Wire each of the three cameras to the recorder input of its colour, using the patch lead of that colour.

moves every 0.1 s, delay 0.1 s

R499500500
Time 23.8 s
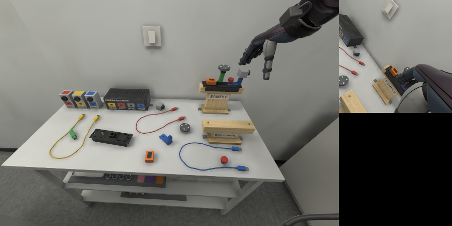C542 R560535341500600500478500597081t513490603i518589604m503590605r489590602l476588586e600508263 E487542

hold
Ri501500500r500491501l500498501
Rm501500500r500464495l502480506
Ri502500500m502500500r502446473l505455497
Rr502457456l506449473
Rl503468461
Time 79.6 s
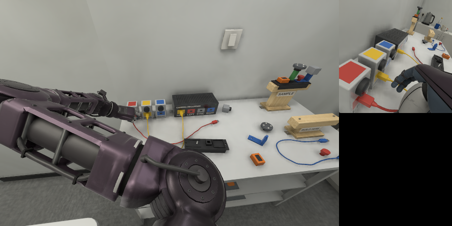C541 R454607369498592540599497512047t512509604i520569606m505569605r492534555l482533550e436531292 E425541

hold
hold
R506498497500501500500t500496500i500504500m500504500
R515497495499504500500
R530495496498510500500
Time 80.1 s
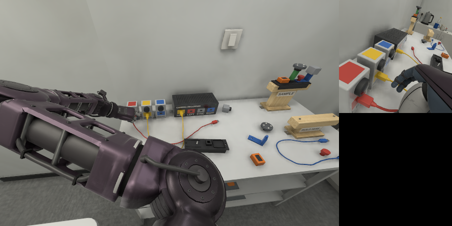C541 R455607368498592540599497511048t512509604i520569606m505569605r492534555l482533550e436531291 E425541

R545495498497515500500
R558496501497519501500
R564497502497522501500
R567497503496523501500
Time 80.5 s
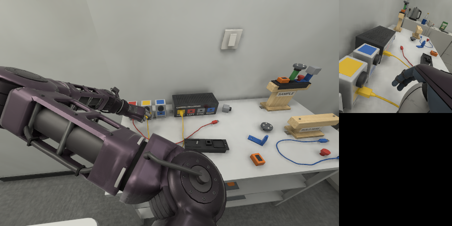C541 R470606368504593537600498493055t512506604i520572606m505573605r492534555l482533550e439528297 E425541

R567497504496523501500
R567498505496523501500
R567498505497524501500
R567497506497523502500
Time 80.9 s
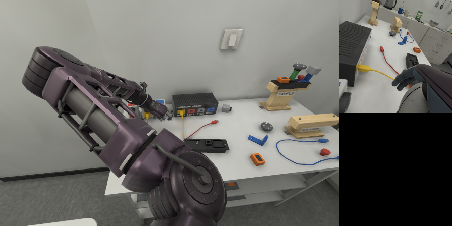C541 R496605369513595529593499463055t512506604i520572606m505573605r492534555l482533550e449525313 E425541

R568497507497523502500
R567497508497523503500
R567498508498523502500
R565499507498522502500
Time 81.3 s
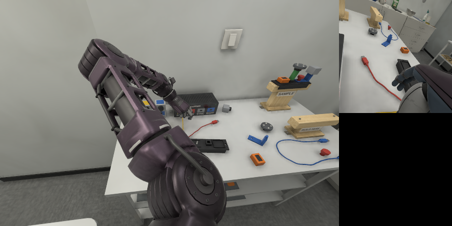C541 R522604372518596520577499436055t512506604i520572606m505573605r492534555l482533550e465526329 E425541

R563501506499521502500
R556507505499519503500
R546512504499515502500
R530514503500510501500
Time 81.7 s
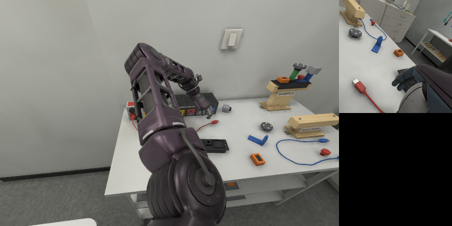C541 R546605375519598512556499417055t512506604i520572606m505573605r492534555l482533550e487532341 E425541

R517512501500506501500
R507507500
R502502499
hold
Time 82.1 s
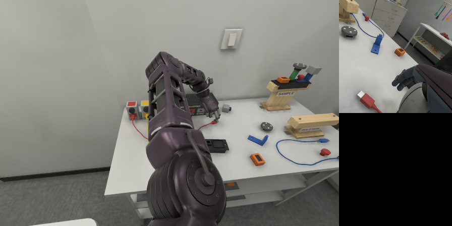C541 R555610376518598509547500412055t512506604i520572606m505573605r492534555l482533550e497538344 E425541

hold
hold
hold
R498500500
hold
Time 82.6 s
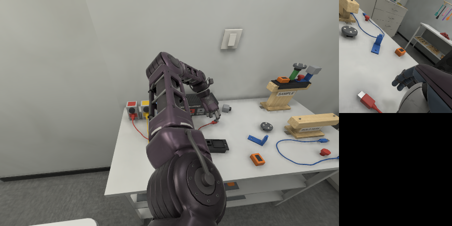C541 R555610376518598509547500412055t512506604i520572606m505573605r492534555l482533550e497538344 E425541

hold
hold
R503502501501502500500t501506500i500496500m500495500
R508506503501504499500
R512512505500506499500t500506500i500496500m500495500
